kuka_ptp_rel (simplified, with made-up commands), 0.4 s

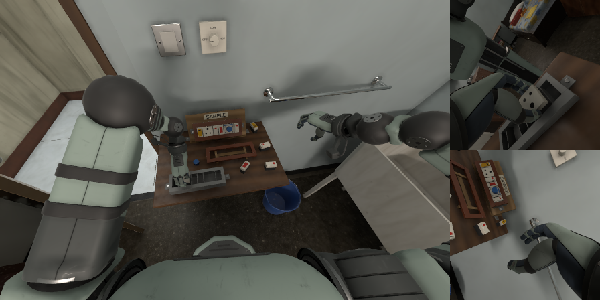R joints 170 80 27 127 50 6 -78, 474 -315 1041, 31 -8 -95, 85 48 23, 49, tips 13 9 105, 20 69 105, 5 70 105, -9 33 55. L joints 126 -16 -16 94 -59 -62 -133, 388 143 901, -1 -4 -100, 100 9 -2, 39, tips 12 -11 104, 19 -63 105, 5 -62 105, -9 -36 47. Torso joints 709. Base. Head -3 54. Camera 127 -6 1433, 59 -3 -81, -5 -100 0

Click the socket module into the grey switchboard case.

R: PTP_REL {A1 -0.33, A2 -0.47, A3 0.04, A4 -0.08, A5 -0.38, A6 0.00, A7 0.22}
R: GRIP(48.6)
L: PTP_REL {A1 -2.15, A2 -0.33, A3 -0.59, A4 -0.70, A5 0.81, A6 1.37, A7 -1.05}
L: GRIP(23.8)
L: SET_thumb({thumb_x 0.5, thumb_y -2.6, thumb_z -2.0})
L: SET_index({index_x -0.1, index_y 1.7, index_z -0.5})
L: SET_middle({middle_x 0.2, middle_y 1.7, middle_z -0.7})
